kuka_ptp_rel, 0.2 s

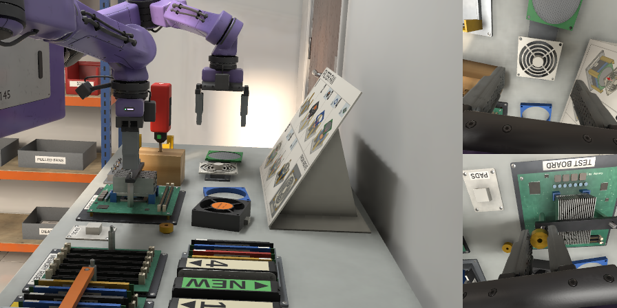R joints 113 27 72 117 79 89 -143, 381 -32 110, 1 0 -100, -37 93 0, 24. L joints 135 67 46 114 -45 -99 -6, 454 315 134, 0 -1 -100, 97 25 0, 94. Torso joints 705. Base. Camera 869 -1080 415, -26 94 -24, 96 28 4

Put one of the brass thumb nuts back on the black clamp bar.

R: PTP_REL {A1 -0.35, A2 -0.22, A3 0.05, A4 -0.22, A5 0.25, A6 -0.13, A7 -3.34}
R: GRIP(14.8)
L: PTP_REL {A1 0.00, A2 0.08, A3 -0.01, A4 0.01, A5 -0.03, A6 -0.01, A7 -0.04}
